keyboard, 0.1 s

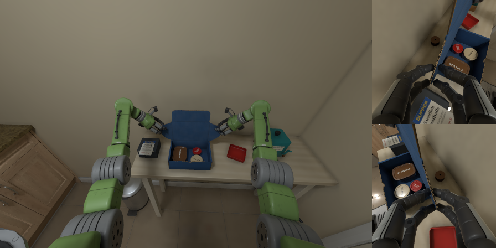R 198 540 595, -57 77 30, 46 0 89, 0, tips 18 -12 145, 18 2 144, -18 10 146, -18 -3 145. L -144 540 606, 58 77 26, 41 0 -91, 6, tips 18 15 146, 18 -7 147, -18 -15 147, -18 6 147. Base. Camera 729, 0 64 77, 100 0 0

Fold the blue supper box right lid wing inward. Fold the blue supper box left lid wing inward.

R> a1 s4 e3 L> d1 s4 q4 x6 thumb 0 -7 -2 index 0 7 -4 middle 0 10 -4 ring 0 -8 -4
